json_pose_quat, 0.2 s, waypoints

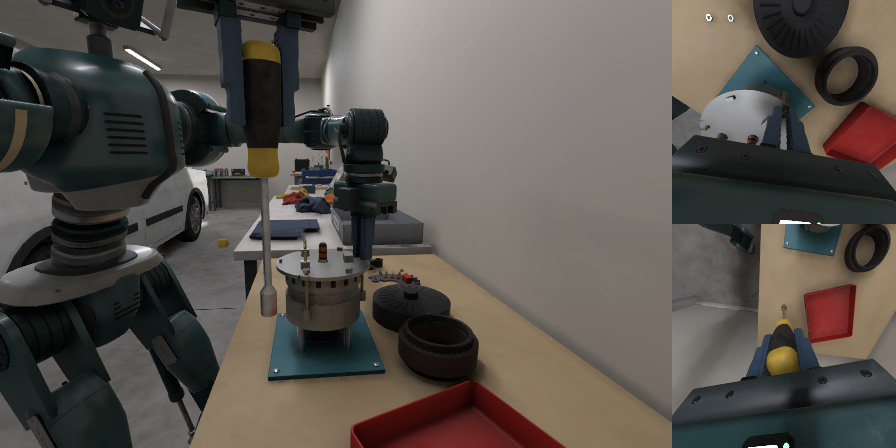R 469 -261 365, 0 1 -100, 76 66 1, 29. L 505 36 168, 0 0 -100, 79 -62 0, 9. Base. Camera 595 -518 327, -24 95 -19, 97 24 0
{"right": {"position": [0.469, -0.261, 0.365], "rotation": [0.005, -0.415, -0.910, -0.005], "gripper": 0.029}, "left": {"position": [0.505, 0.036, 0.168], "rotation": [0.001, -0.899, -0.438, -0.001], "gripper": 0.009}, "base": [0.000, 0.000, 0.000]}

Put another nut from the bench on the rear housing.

{"right": {"gripper": 0.000}, "left": {"position": [0.505, 0.036, 0.166], "rotation": [0.002, -0.899, -0.438, -0.001], "gripper": 0.000}}
